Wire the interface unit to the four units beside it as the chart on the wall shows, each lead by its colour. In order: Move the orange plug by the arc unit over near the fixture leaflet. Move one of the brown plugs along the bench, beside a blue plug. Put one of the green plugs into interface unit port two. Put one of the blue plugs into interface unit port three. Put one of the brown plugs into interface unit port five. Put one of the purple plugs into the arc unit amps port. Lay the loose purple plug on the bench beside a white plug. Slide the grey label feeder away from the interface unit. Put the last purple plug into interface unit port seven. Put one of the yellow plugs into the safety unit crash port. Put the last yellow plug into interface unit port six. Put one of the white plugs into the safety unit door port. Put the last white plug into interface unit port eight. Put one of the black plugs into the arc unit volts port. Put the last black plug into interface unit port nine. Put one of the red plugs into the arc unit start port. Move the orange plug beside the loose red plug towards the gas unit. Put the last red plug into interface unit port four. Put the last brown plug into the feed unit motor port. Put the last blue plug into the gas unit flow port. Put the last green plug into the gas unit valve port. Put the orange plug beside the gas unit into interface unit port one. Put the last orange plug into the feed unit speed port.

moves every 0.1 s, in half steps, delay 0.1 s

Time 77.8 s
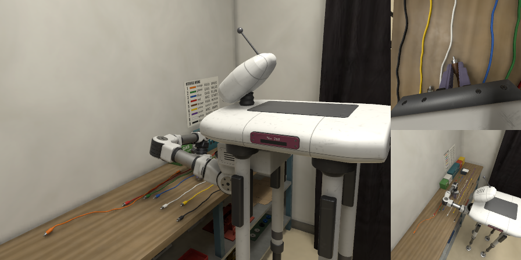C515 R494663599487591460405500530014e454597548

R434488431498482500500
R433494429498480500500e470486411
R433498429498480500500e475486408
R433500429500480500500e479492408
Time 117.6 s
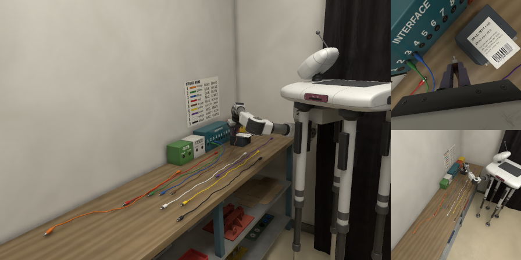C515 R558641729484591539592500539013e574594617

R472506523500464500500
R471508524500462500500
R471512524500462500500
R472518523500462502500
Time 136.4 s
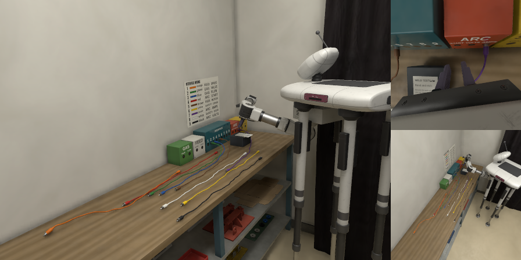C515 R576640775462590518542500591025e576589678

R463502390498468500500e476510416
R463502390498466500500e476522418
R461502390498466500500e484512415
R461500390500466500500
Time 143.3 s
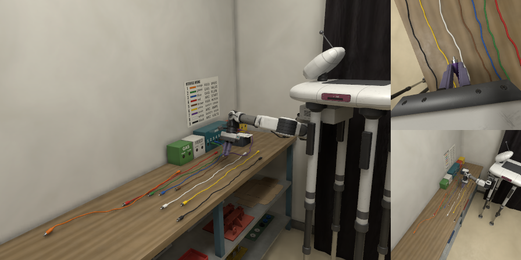C515 R535642638468591472433500575013e605590579

R513496613500538500500
R513498613500538500500
R513498611500538500500
R513498609502538500500
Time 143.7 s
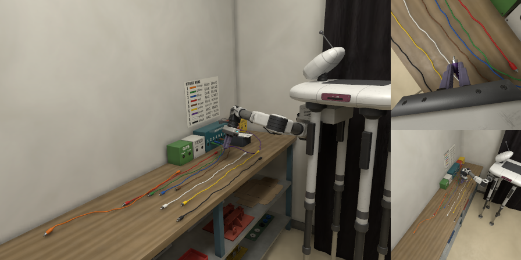C515 R537640661462590481456500590013e595588589

R514498607502540500500
R514498605500540500500
R512498605500538500500
R512500607502538500500
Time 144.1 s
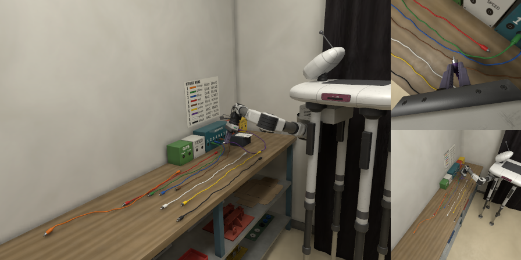C515 R540640684458591493484501599013e587588600

R512500607502538500500
R514498607502540500500
R515498609500540500500
R515498611500538500500
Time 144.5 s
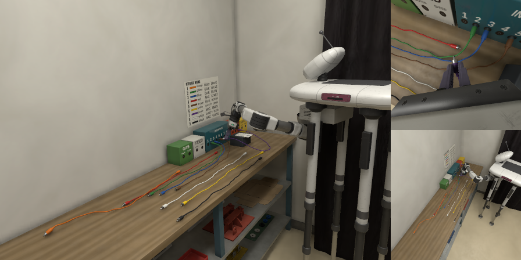C515 R543639707458591505512500599013e579589614

R517498613500538500500
R519496613502536502500
R521496612502536502500
R523500610502534500500
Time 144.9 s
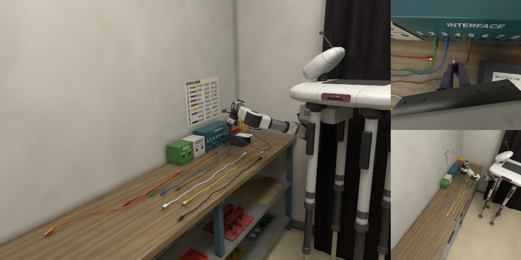C515 R547639731461591516539501592013e574591631

R522518604502532500500
R519538592500528500500
R511554559500516500500
R501558526e492536519
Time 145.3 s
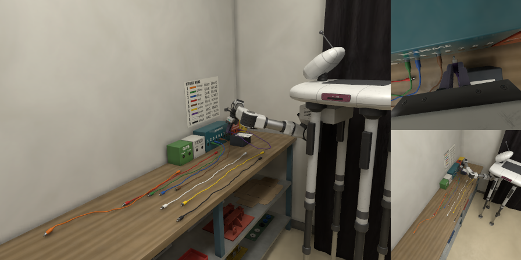C515 R552643753466591525560500580013e572595648

R499546506
R498530502
R496520502
R496512500
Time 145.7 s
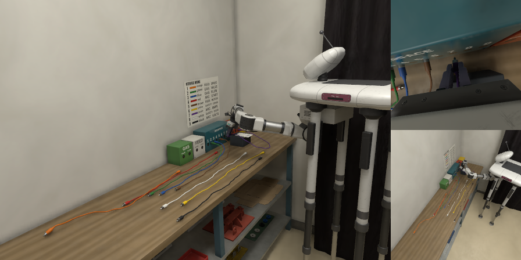C515 R552651756467591526561500579014e571600651

hold
hold
hold
hold
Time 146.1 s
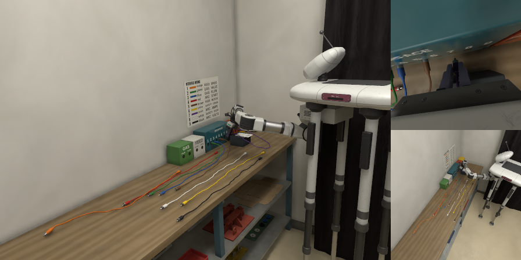C515 R552652756467591526562500579013e571600651

hold
hold
hold
hold
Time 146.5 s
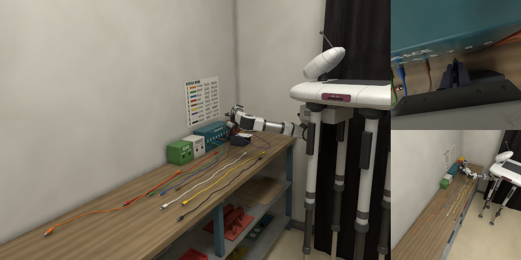C515 R552652756467591526562500579013e571600651

hold
hold
hold
hold
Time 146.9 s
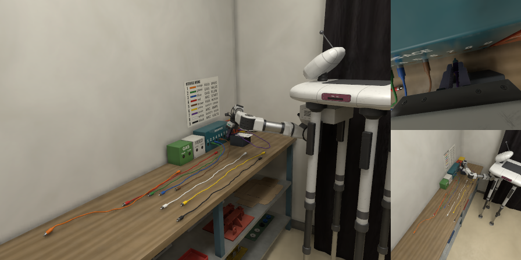C515 R552652756467591526562500579013e571600651

hold
hold
hold
hold
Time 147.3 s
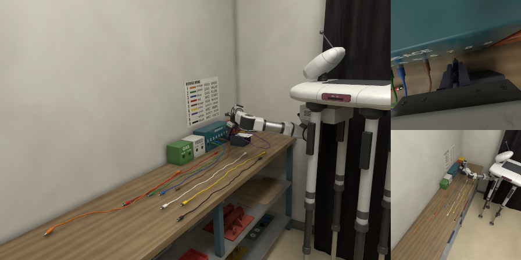C515 R552652756467591526562500579013e571600651

hold
hold
hold
hold
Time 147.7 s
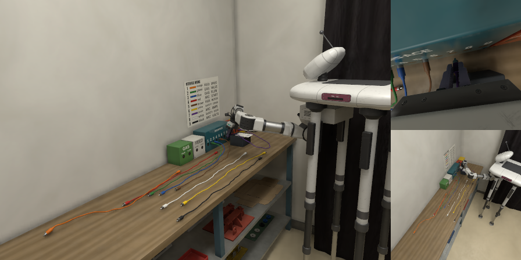C515 R552652756467591526562500579013e571600651

hold
hold
hold
hold
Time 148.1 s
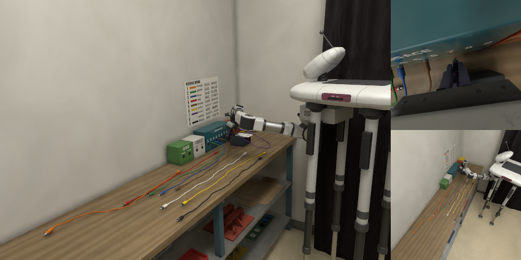C515 R552652756467591526562500579013e571600651

hold
hold
hold
hold
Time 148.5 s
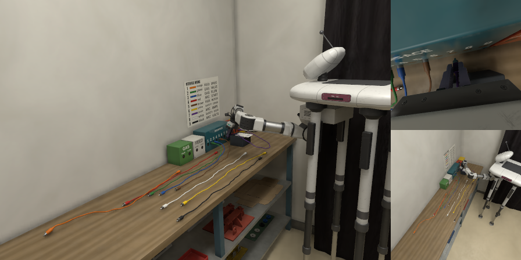C515 R552652756467591526562500579013e571600651

hold
hold
hold
hold
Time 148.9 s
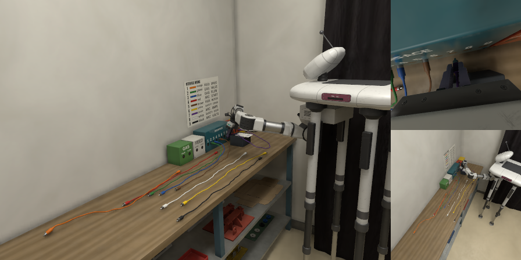C515 R552652756467591526562500579013e571600651

hold
hold
hold
hold
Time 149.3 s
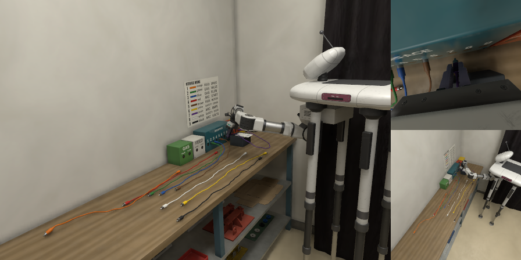C515 R552652756467591526562500579013e571600651

hold
hold
hold
hold
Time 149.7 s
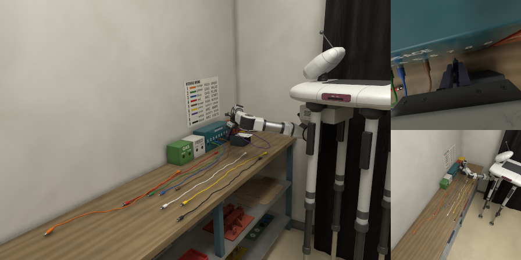C515 R552652756467591526562500579013e571600651

hold
hold
hold
hold
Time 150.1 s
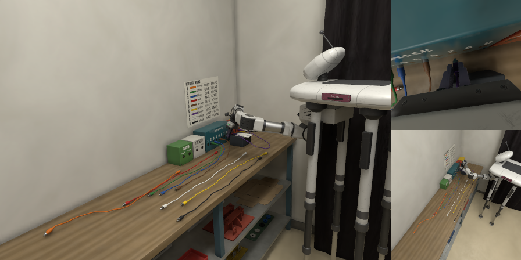C515 R552652756467591526562500579013e571600651

hold
hold
hold
hold
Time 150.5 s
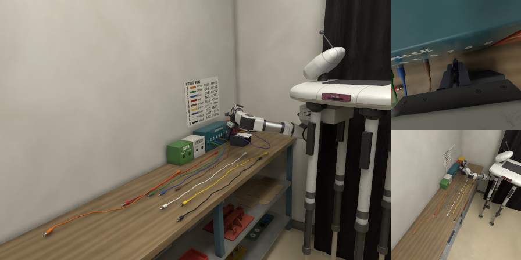C515 R552652756467591526562500579013e571600651

hold
hold
hold
hold
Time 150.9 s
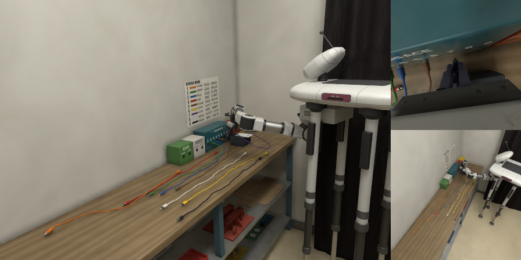C515 R552652756467591526562500579013e571600651

hold
hold
hold
hold
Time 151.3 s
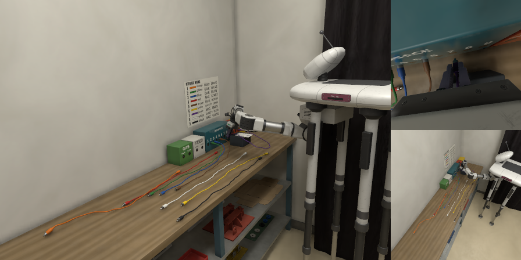C515 R552652756467591526562500579013e571600651

hold
hold
hold
hold
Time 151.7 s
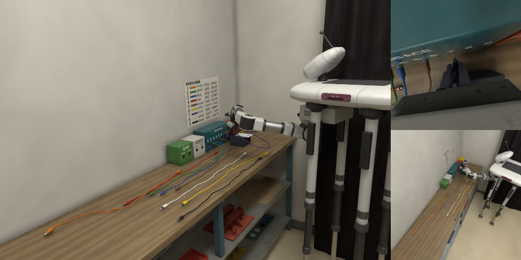C515 R552652756467591526562500579013e571600651

hold
hold
hold
hold
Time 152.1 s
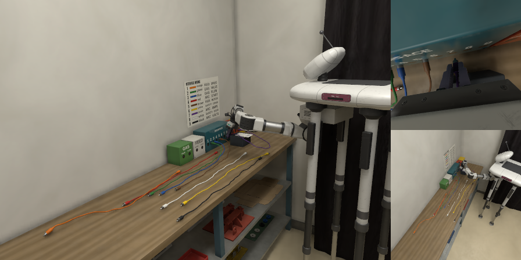C515 R552652756467591526562500579013e571600651

hold
hold
hold
hold
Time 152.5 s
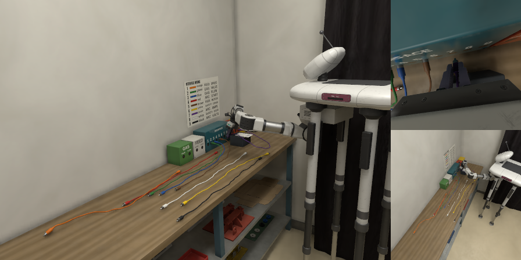C515 R552652756467591526562500579013e571600651

hold
hold
hold
hold
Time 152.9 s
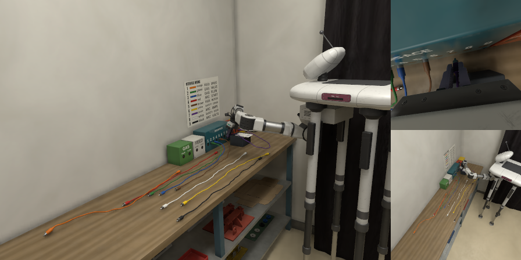C515 R552652756467591526562500579013e571600651

hold
hold
hold
hold
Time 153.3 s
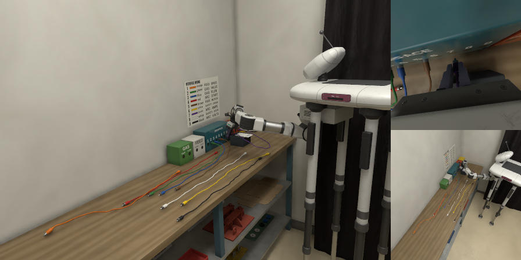C515 R552652756467591526562500579013e571600651

hold
hold
hold
hold
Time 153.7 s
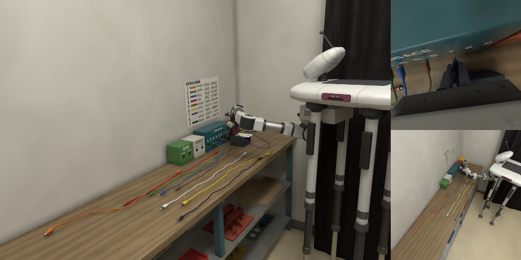C515 R552652756467591526562500579013e571600651

hold
hold
hold
hold
hold
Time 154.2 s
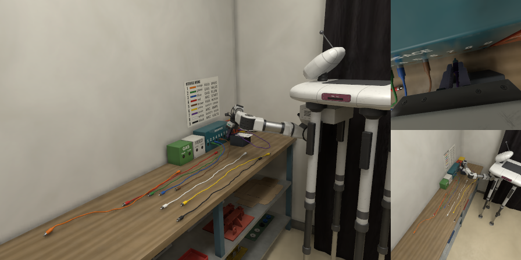C515 R552652756467591526562500579013e571600651

hold
hold
hold
hold
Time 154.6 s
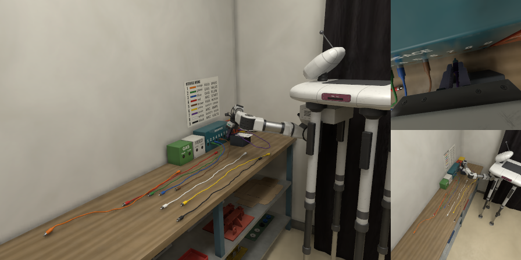C515 R552652756467591526562500579013e571600651

hold
hold
hold
hold
hold
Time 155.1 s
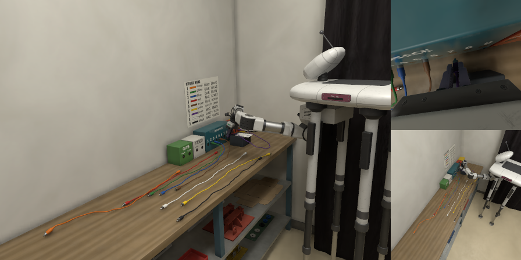C515 R552652756467591526562500579013e571600651

hold
hold
hold
hold
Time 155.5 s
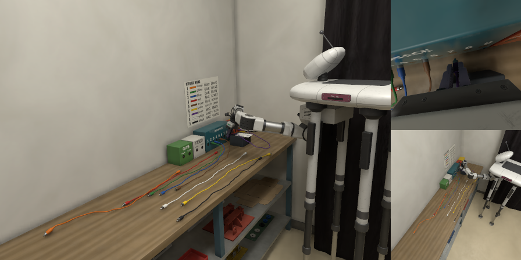C515 R552652756467591526562500579013e571600651

R498486498
R501460494502498502500
R506442479502490502500
R512436460500480502500
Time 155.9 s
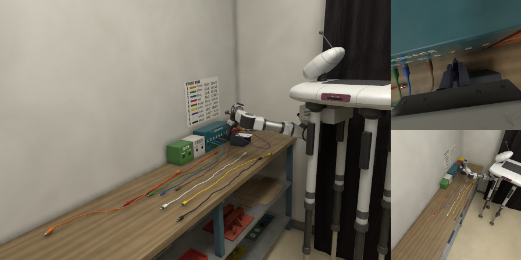C515 R553645755465590525559500581013e572597649

R514450444500472502500
R513472436500466502500
R513490434500464500500
R513498436500462500500
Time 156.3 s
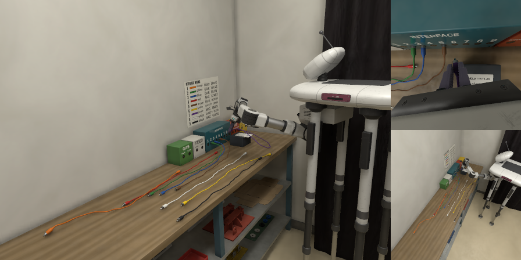C515 R555638742459590518539500592013e574590641

R511502438500462502500
R511502440500462502500
R511504442500464502500
R509504443500464502500
